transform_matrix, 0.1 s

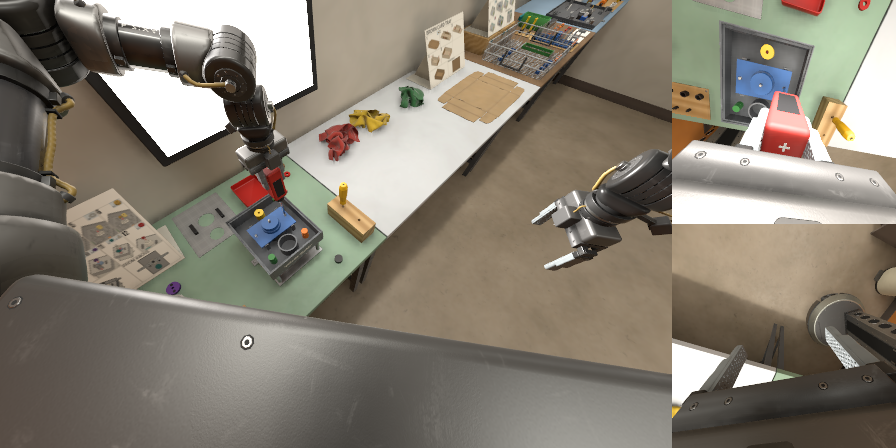R 418 -440 1127, 0 0 -100, -100 6 0, 110. L 507 240 1133, 0 1 -100, 79 -61 0, 42. Base. Camera 116 9 1595, 51 8 -86, 15 -99 0
right matrix: -0.064 -0.998 -0.003 0.418 -0.998 0.064 0.000 -0.440 0.000 0.003 -1.000 1.127; gripper: 0.110
left matrix: 0.613 0.790 0.004 0.507 0.790 -0.613 0.008 0.240 0.009 -0.002 -1.000 1.133; gripper: 0.042
base: 0.000 0.000 0.000

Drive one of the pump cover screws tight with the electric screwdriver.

right matrix: -0.064 -0.998 -0.004 0.419 -0.998 0.064 -0.001 -0.440 0.001 0.004 -1.000 1.127
left matrix: 0.614 0.789 0.005 0.507 0.789 -0.614 0.010 0.241 0.010 -0.002 -1.000 1.128; gripper: 0.032
